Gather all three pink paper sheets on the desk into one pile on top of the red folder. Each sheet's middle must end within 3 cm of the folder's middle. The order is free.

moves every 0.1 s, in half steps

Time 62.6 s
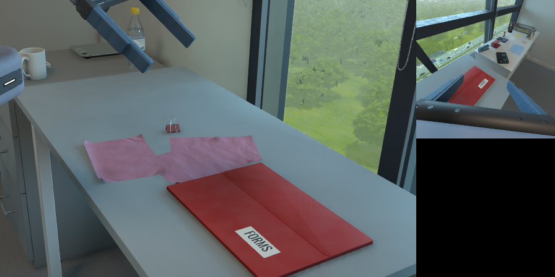C524 R490556462572562468456506411128e391461453

R500500500500500500486
R500508515500498500500
R501522537500494502477
R500538564499488504500
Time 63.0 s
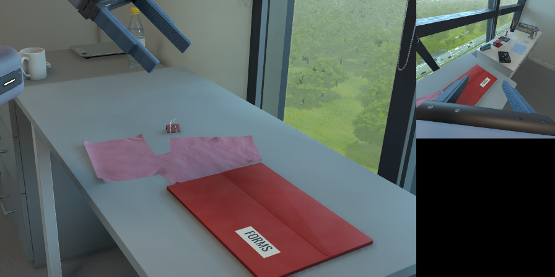C524 R490559467572562470458505409100e394461455

R495552583499484504486
R487560590499482504500
R481562590499482504486
R476562587499482504500
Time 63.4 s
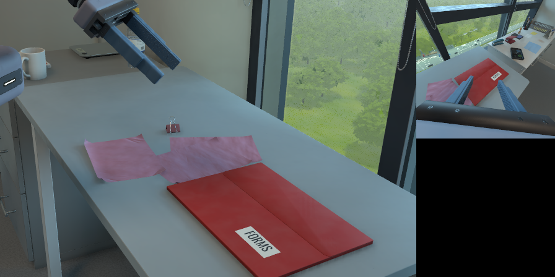C524 R488570484574564477468503405072e404464467

R468564583501482504486
R461566579501482504500
R456566575501482504486
R451568572499482504500
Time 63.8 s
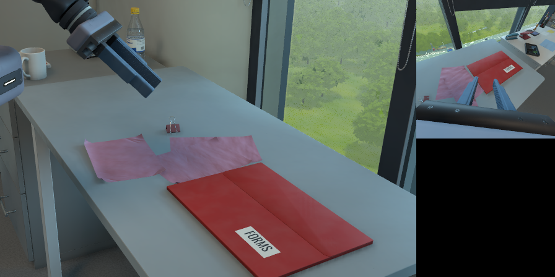C524 R479586503574566488482502402044e409469482

R446568567499484504486
R441570559501484504500
R439570554500482506500
R434572547499482506500
